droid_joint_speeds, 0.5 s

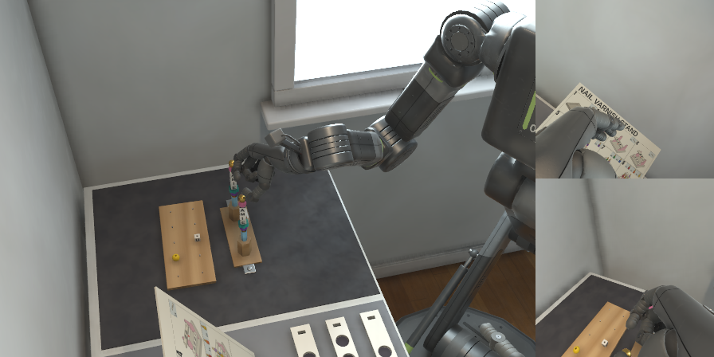R joints 5 20 2 125 -29 -108 108, 392 -432 193, 58 -20 -79, -33 -94 -1, 16, tips 17 25 106, 17 69 108, 6 44 74, -10 40 66, -22 39 60. L joints 31 29 -11 105 83 -56 51, 510 105 387, -5 -98 -17, -100 5 1, 96, tips 15 12 123, 21 -106 124, 4 -106 125, -13 -107 122, -28 -104 102. Torso joints 354. Base. Camera 944 234 1088, -48 -51 -71, -73 69 0

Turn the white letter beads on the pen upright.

[0.25, -0.30, -0.02, -0.35, -0.56, -0.22, 0.21, 0.83, 0.000, 0.000, 0.000, 0.000, 0.000, 0.000, 0.000, 0.000, 0.000, 0.000, 0.000, 0.000, 0.000, 0.000, 0.000, 0.00, 0.00, 0.00, 0.00, 0.00, 0.00, 0.00, 0.00, 0.000, 0.000, 0.000, 0.000, 0.000, 0.000, 0.000, 0.000, 0.000, 0.000, 0.000, 0.000, 0.000, 0.000, 0.000, -0.001, 0.000, 0.000, 0.000]
